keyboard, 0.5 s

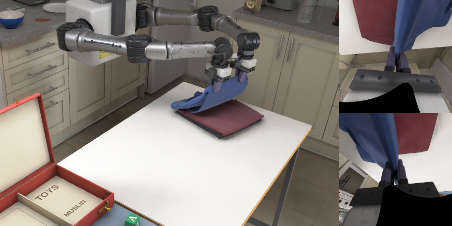R 254 791 1626, -4 100 3, 70 5 -72, 12. L 375 793 1743, -4 100 4, -69 -6 72, 8. Base. Camera 969, 4 50 87, 100 -8 0

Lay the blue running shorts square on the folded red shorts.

R> d29 f35 s30 k6 l6 x4 L> d29 f35 s30 k6 l6 x3
